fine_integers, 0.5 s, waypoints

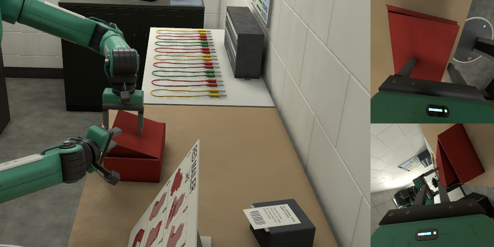R 503 -164 157, 39 91 -16, -35 -2 -94, 30. L 515 -25 109, -2 0 -100, -100 5 2, 85. Base. Camera 630 -1336 773, 4 90 -44, 100 -3 4
50319,-16370,15662,-16187,6134,-663,3003,51537,-2536,10923,21550,-22643,-274,8483,0,0,0

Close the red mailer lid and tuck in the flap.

50307,-16396,15747,-16161,6164,-688,3003,51316,-2400,8389,21201,-22275,-1163,8485,7,10,-2
